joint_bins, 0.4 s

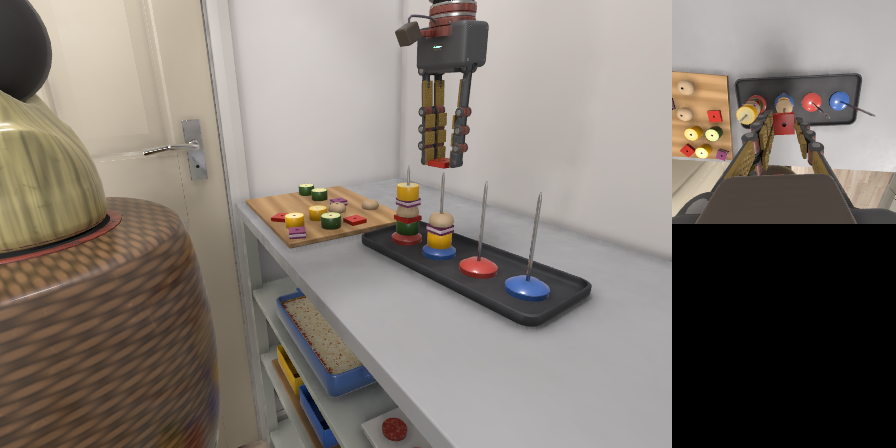R joints 24 12 25 95 0 47 -10, 537 -225 180, 1 0 -100, -25 -97 0, 33. Torso joints 265. Camera -20 -510 279, 69 65 -33, 68 -74 -3

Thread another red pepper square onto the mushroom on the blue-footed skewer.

128 130 130 128 128 125 128 60 128
